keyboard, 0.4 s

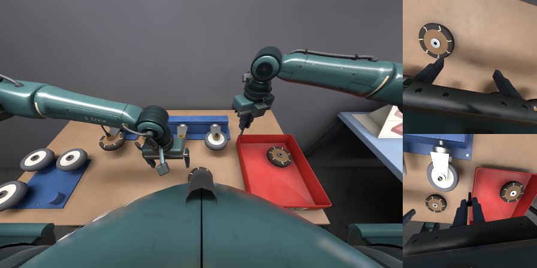R 154 345 331, 0 100 0, 94 0 33, 12. L -109 430 223, 1 100 1, -100 1 -1, 110. Base. Head 0 50. Camera 546, 0 77 64, 100 0 0

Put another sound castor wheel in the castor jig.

R> x12 L> a91 r25 w13
